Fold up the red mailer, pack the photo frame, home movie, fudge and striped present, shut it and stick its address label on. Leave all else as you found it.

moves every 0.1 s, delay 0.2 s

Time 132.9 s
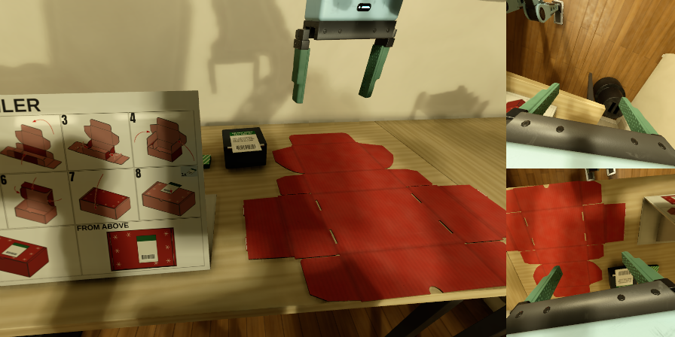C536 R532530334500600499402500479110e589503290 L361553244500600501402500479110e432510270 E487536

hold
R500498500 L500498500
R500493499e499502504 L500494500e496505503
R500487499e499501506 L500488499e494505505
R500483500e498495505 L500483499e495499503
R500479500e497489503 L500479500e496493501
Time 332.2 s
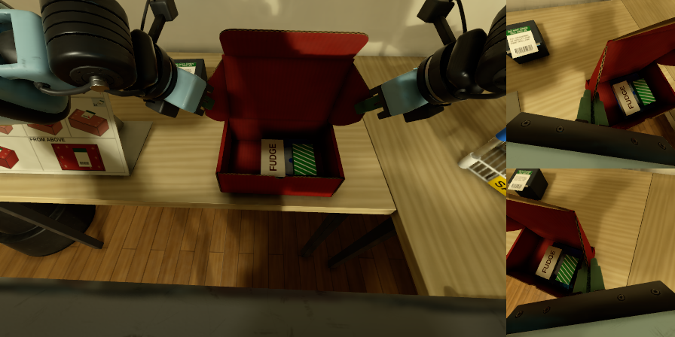C555 R551569328476580554589497545003e630525256 L479569333533578554583504444003e386537287 E502556

R501499514e495498506 L500499514 B486499500
R501500515e495501507 L500499515 B485499500
R501500516500501500500e494500508 L500499515501499500500 B484500500
R501499516 L500499515 B484500500
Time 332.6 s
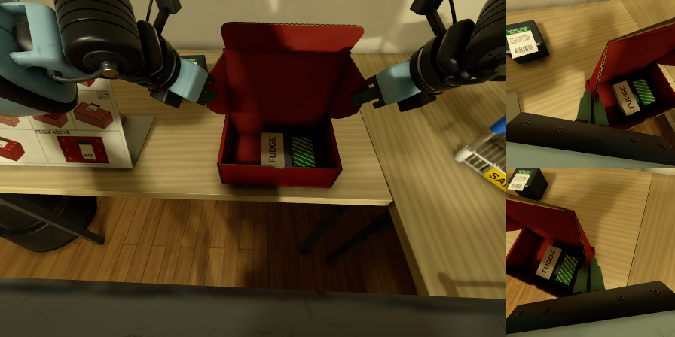C555 R551569334476580554589497545003e628524259 L479569339533577554583503444003e387537288 E502556

R501499516 L499499516 B484500500
R501500516 L500499516 B484500500
R501500516 L500499516 B484500500
R501500515 L500499515e505497503 B485499500
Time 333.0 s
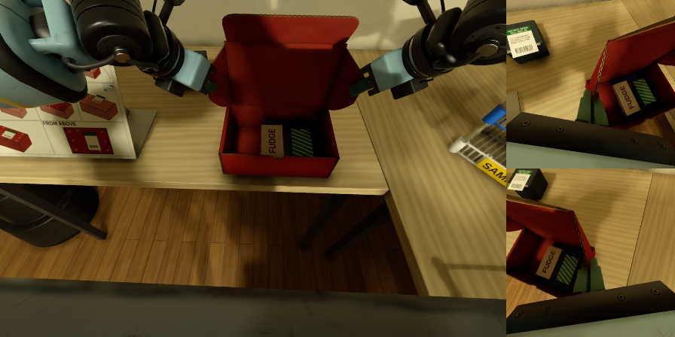C555 R552569341476581554589497545003e625524263 L480569346533577554583503444003e389537290 E502556

R501500514 L499499515 B485499500
R502500514 L500499514 B486500500
R501500513 L500499513 B487500500
R501499512 L499499512 B488500499
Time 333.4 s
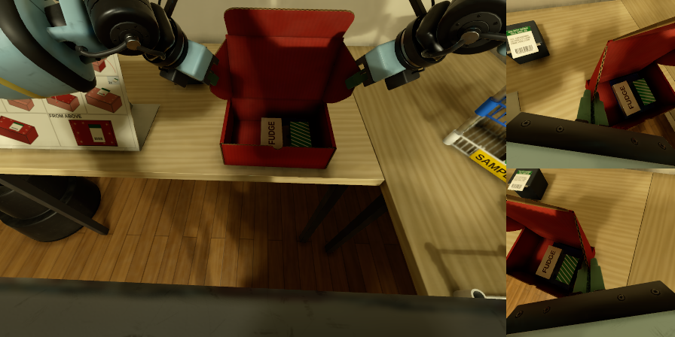C555 R552569348476580554589497545003e622524266 L480569352533577554583504444003e392537291 E502556

R501500511 L499499511 B489500500
R501500509 L500499509 B490500500
R501500508 L499499508 B492500500
R501500506 L499499506 B494500500
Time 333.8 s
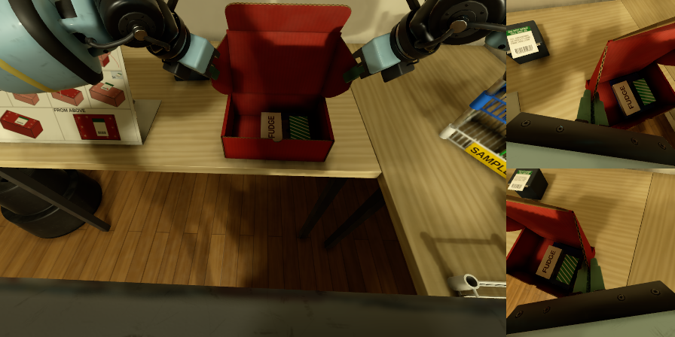C555 R552569353476580554589497545003e620525268 L480569357533577554583503444003e394537292 E502556

R501500505 L499500505 B495500500
R501500503 L499500504
R501500501
hold
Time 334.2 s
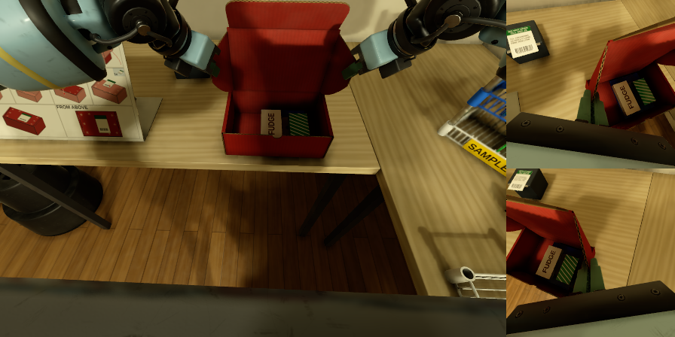C555 R552569356476580554589497545003e619525269 L480569360533577554583503444003e395538292 E502556

hold
hold
hold
R494501497504512502500 L505501496502488499500
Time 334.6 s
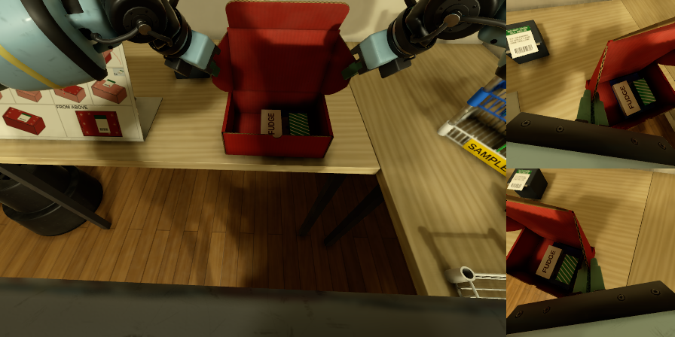C555 R552569356476581554589497545003e618525269 L480569360533577554583503444003e395538292 E502556

R489502494507523503500 L510502493504476497500
R487501493509527503500 L513502491505472496500
R487501493509527504500 L512501491504472496500
R487503495507528505500 L513502493504472496500
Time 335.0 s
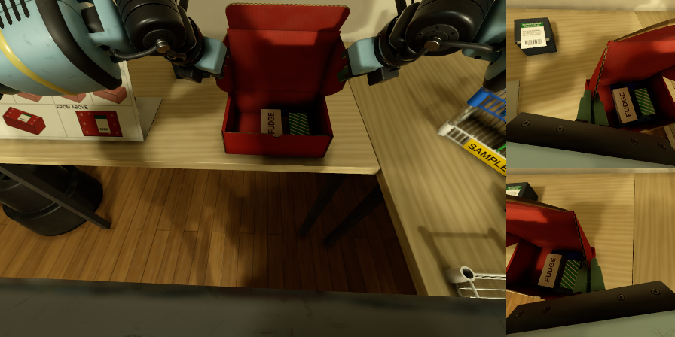C555 R549570354487576563597497524003e617524270 L483569358522574563593503464003e398538294 E502556

R488504496507527504500e473499520 L512504495505474496500e534500512
R493510493514517502500e484505513 L507510491513483496500e518506506
R498515488522507500500e500516504 L501514487521494498500
R501513488518501499500e504516501 L499512488518500499500
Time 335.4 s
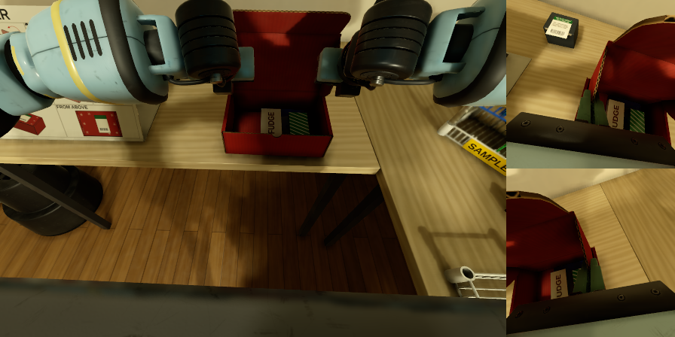C555 R543571352510567573599502485003e608524278 L488571355499567574600498503003e412538299 E502556

R501508493510500499500 L499508493510501500500
R502506497507500499500 L499505497507500501500
R502507497507500499500 L499506497507500501500
R502506497507500499500 L499505496507501500500
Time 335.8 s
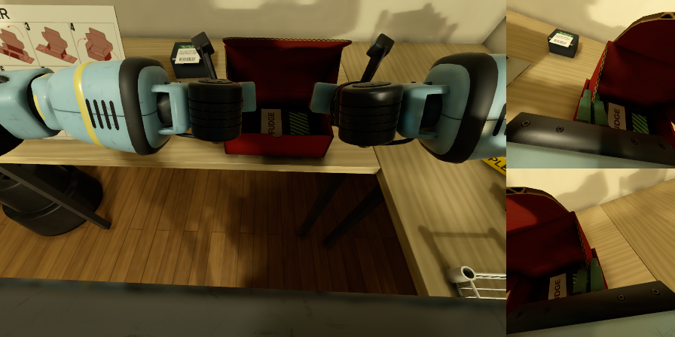C555 R543576348511548587599504485003e609530279 L488575351500548588600496502003e411543299 E502556

R500506496506499499500e498502502 L499505496506501500500e499500499
R496507495506499499500e486477506 L501505496506501500500e505482502
R499506496506499499500e476454508 L500504496506501500500e510468504
R502503498504499499500e481466504 L499502498504501500500e506476502
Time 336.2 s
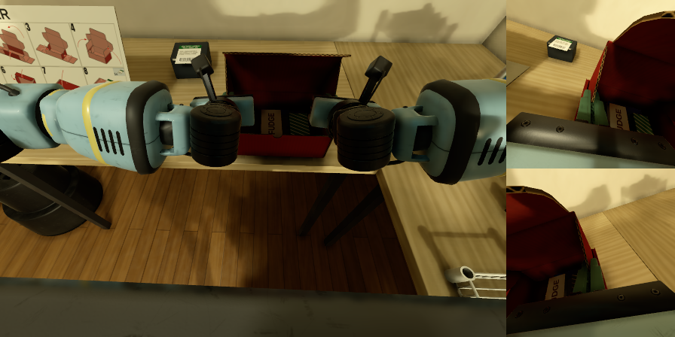C555 R543578347510540591599504487003e610533279 L488578350502540592600496500003e410546298 E502556

hold
hold
hold
hold
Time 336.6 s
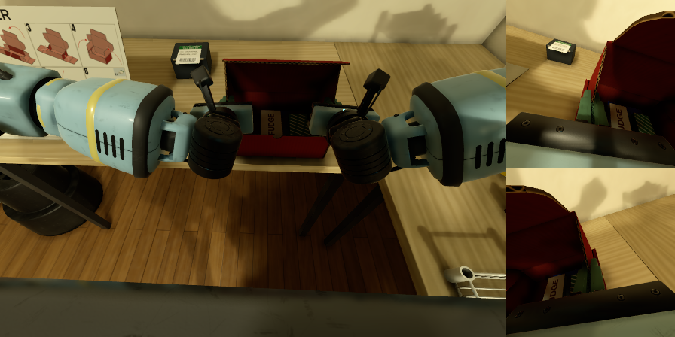C555 R543580346509534594599504489003e603520281 L487579349503534594600496499003e412537299 E502556

R501500499500501500519
hold
hold
hold
hold
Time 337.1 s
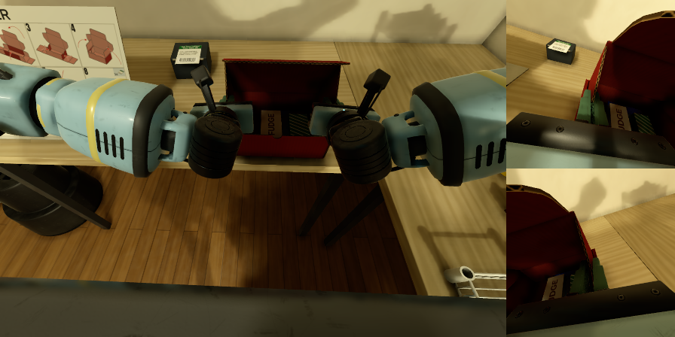C555 R544580346510535593599504488017e603520280 L487579349502535594600496499003e412537299 E502556

hold
R500500499
R499501489499500500500
R498502478497499500500e501497498
R498502474497499500500e503494497
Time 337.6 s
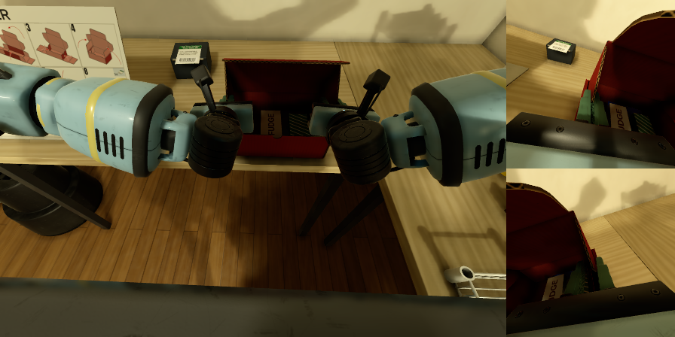C555 R544580345510534593599504488022e603520281 L487579349502535594600496499003e412537299 E502556

R502502475495499500500e507495494
R520502482487499500500
R537497491480498500538e547494461
R533487496480493494500e545495459
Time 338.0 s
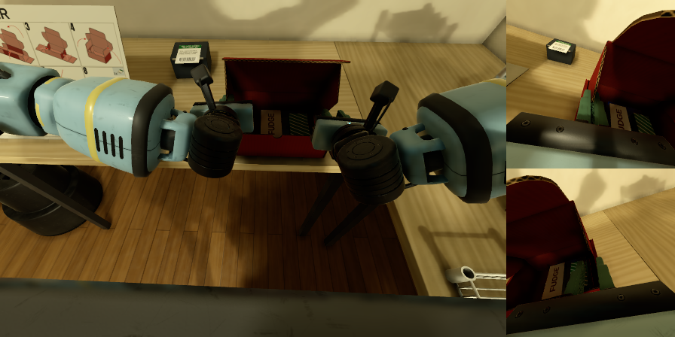C555 R543580336509538592599503489022e605518279 L487579349502535594600496499003e412537299 E502556

R518475500484487486500e527492470
R507468502487483482500e514493481
R505466503488481480511e508493487
R504467504488481480500e504493493
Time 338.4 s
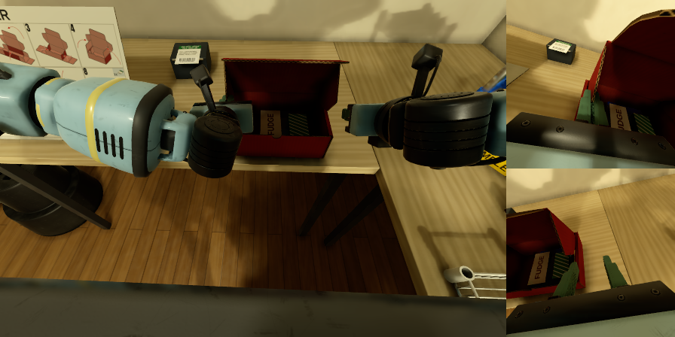C555 R555575332505562578600492500053e621515264 L487579349502535594600496499003e412537299 E502556

R502469505487480481500e497492499
R497472508486479484500e492489504
R493476510485478486500e487493511
R492478512484478487500e482493516
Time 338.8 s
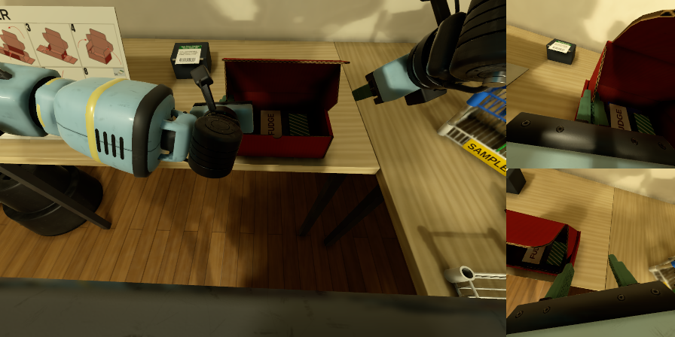C555 R557560334503575566589468532064e622512260 L487579349502535594600496499003e412537299 E502556

R492479512483478488500
R492477512484477488500
R491479512484477488503
R483487513485477489500
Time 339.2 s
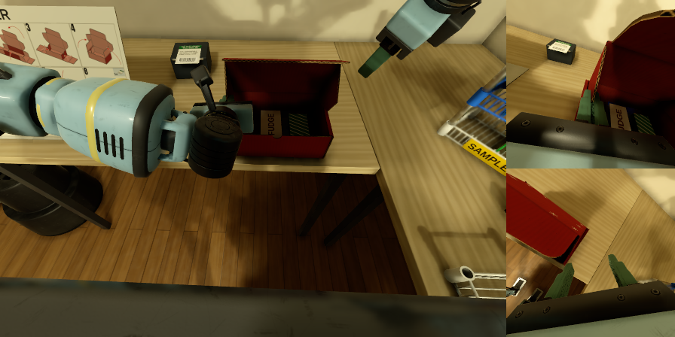C555 R554550339500589546566465567064e615508266 L487579349502535594600496499002e412537299 E502556

R473495514485476492500
R466502514486477494500
R462505512488479495500
R459507509491484497500
